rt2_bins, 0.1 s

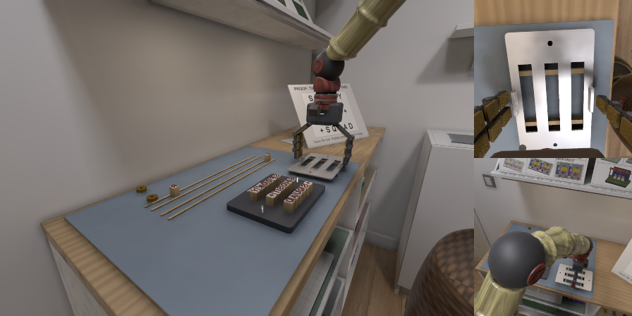R 505 -19 33, -1 0 -100, -92 -38 1, 132. Camera 68 533 261, 83 -47 -31, -50 -86 -3

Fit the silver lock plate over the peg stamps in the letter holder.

0 128 128 127 128 128 128 1
